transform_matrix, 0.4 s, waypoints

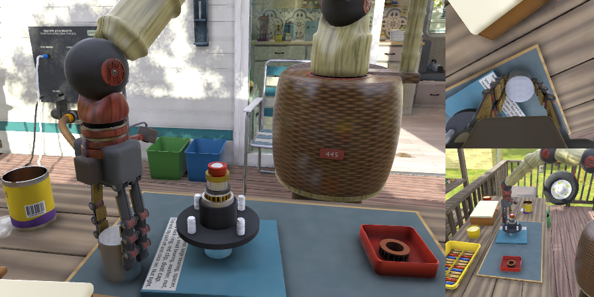R 715 -325 61, 0 0 -100, -28 -96 0, 58. Camera 1137 -26 400, -90 -27 -34, -28 96 -1
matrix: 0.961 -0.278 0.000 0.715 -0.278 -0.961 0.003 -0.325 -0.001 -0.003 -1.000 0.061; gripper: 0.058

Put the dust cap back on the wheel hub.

matrix: 0.961 -0.277 0.001 0.693 -0.277 -0.961 0.002 -0.286 0.000 -0.002 -1.000 0.206; gripper: 0.048
